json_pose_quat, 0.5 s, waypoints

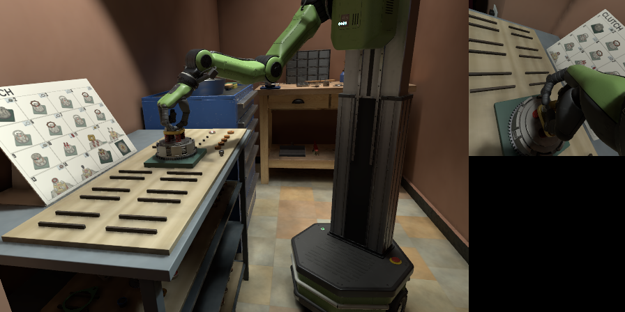R 718 -204 929, 0 0 -100, 99 -12 0, 0, tips 10 37 107, 25 53 108, 6 45 70, -10 42 63. Base. Camera 1144 553 1121, -62 -72 -31, -75 66 -5
{"arm": {"position": [0.718, -0.204, 0.929], "rotation": [0.002, -0.749, -0.662, -0.001], "gripper": 0.000, "thumb": [0.010, 0.037, 0.107], "index": [0.025, 0.053, 0.108], "middle": [0.006, 0.045, 0.070], "ring": [-0.010, 0.042, 0.063]}, "base": [0.000, 0.000, 0.000]}

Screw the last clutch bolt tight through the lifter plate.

{"arm": {"rotation": [0.003, -0.749, -0.662, 0.000], "thumb": [0.019, 0.044, 0.102], "index": [0.021, 0.045, 0.104], "middle": [0.006, 0.045, 0.069]}}
